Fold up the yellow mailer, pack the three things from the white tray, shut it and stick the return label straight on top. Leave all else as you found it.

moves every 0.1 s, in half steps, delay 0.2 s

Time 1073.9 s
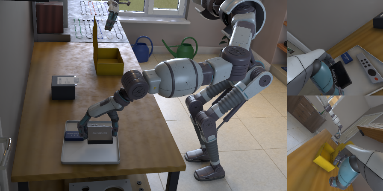C528 R465672791475592470508472404046t521525653i530591655m506591655e558619902 L478693538501600500599499511090t522497653i530387654m505386654e608630580

L513466609500524500500
L511482613503526499500
L512494616503526499500
L512494617503526499500
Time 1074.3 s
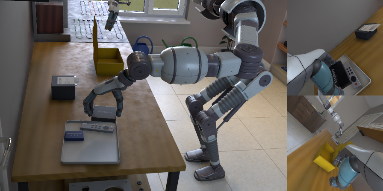C528 R465672791475592470508472405046t521525653i530591655m506591655e558619902 L481685560500600499600500494090t522497653i530387654m505386654e617627578

L512494617503526499500e510494497
L511496619503526499500
L512496617503526499500
L512498617503526499500
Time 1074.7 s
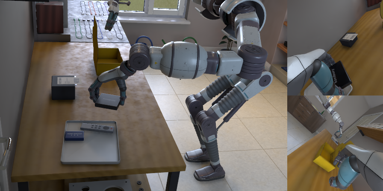C528 R465672791475592470508472404046t521525653i530591655m506591655e558619902 L483683584500600499597499476090t522497653i530387654m505386654e620626577

L512496617503526499500
L512496617503526499500e489500502
L512496617500526500500e484496503
L512496617500526500500
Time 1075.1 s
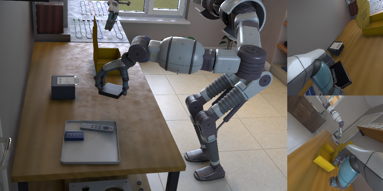C528 R465672791475592470508472404046t521525653i530591655m506591655e558619902 L485683608501600499591499459090t522497653i530387654m505386654e619627578

L512496617503526499500
L512496616503526499500t500482500
L510496617503526499500e462504509
L510496617501524498500
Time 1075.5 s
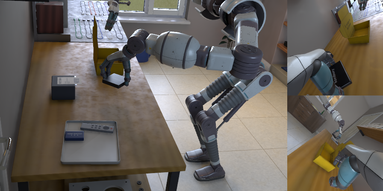C528 R465672791475592470508472404046t521525653i530591655m506591655e558619902 L488682632500600499582499443090t522497653i530387654m505386654e614628579

L508496616500524500500
L506498615502526501500
L496500614503524499500e436510523
L486500612501522498500e422510531
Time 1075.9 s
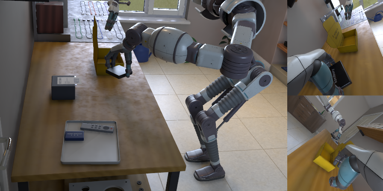C528 R465672791475592470508472404046t521525653i530591655m506591655e558619902 L489682656500600499570499429090t522497653i530387654m505386654e604630582

L477500613500522500500e416510537
L473504614502522501500e414514543
L471504613502522501500e412512548
L471504611500522500500e412514553
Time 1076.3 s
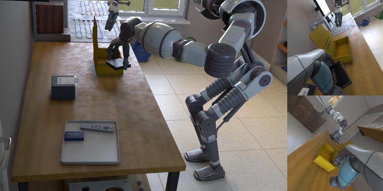C528 R465672791475592470508472404046t521525653i530591655m506591655e558619902 L485682679501600500558499419090t522497653i530387654m505386654e587632589

L471502611500522500500e412512559
L471502613502522501500e415512562
L469502612502522501500e418508566
L471504611500520500500
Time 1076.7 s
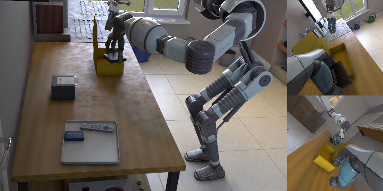C528 R465672791474592470508472404046t521525653i530591655m506591655e558619902 L479683702501600500544499410090t522497653i530387654m505386654e569634601

L470504610499520502500
L471514607499520502500
L474544582502514501500e448524564
L480578552502508501500e473536543
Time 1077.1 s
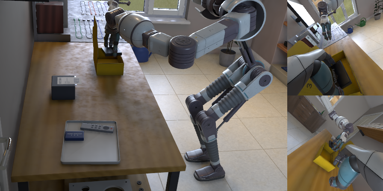C528 R465672791475592470508472404046t521525653i530591655m506591655e558619902 L473685725501600499531499405090t522497653i530387654m505386654e553637617

L490604522e493548525
L496604505
L501578498
L501540498
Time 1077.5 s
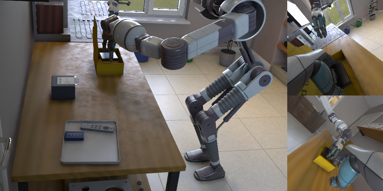C528 R465672791475592470508472404046t521525653i530591655m506591655e558619902 L470704733501600500527500404090t522497653i530387654m505386654e549646624

L500518500
L501516498
L501512498
hold
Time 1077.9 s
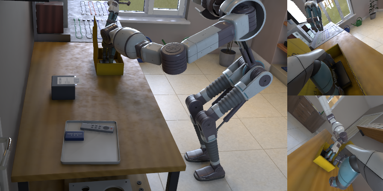C528 R465672791474592470508472404046t521525653i530591655m506591655e558619902 L470710733501600500527500404090t522497653i530387654m505386654e550650625

hold
hold
hold
Lt500491500i500506500m500503500
Lt500499500i500500501m500500501
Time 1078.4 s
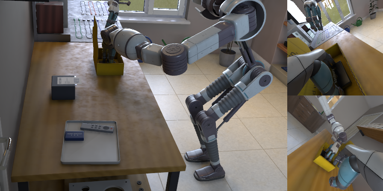C528 R465672791474592470508472404046t521525653i530591655m506591655e558619902 L470711732500600501527501404091t522498653i530387654m506386654e551650624

Lt500501500i500499500m500499500
Li500499500
Lt500500501i500499500m500499500
Lt500501500i500499500m500498500
Lt500505500i500495500m500494500
Lm500492500
hold
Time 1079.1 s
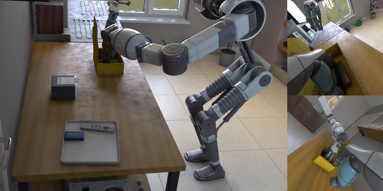C528 R465672791474592470508472404046t521525653i530591655m506591655e558619902 L470711732501600500527500404096t522501653i530384655m505384654e550650625

Lt500501500m500495501
Lt500499500
Lm501498501
hold
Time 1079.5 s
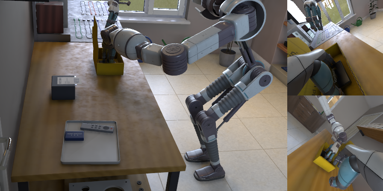C528 R465672791474592470508472404046t521525653i530591655m506591655e558619902 L470711732501600501527500404104t521504653i530380655m505378654e551650625

hold
L500488500m501500500
L500464500m500501500
L499430502m500502500e491460495
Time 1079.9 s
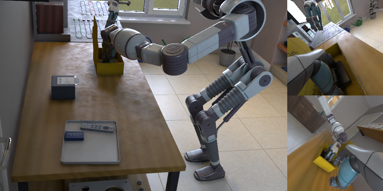C528 R465672791474592470508472404046t521525653i530591655m506591655e558619902 L470710732501600501527500404104t521503653i530380655m506377655e550650624

L499404502m499503500e488446493
L509400488t500496500i500504500e498446482
L521414465t500492500i500507500m499505500
L536436439t500489500i500510500m500508500
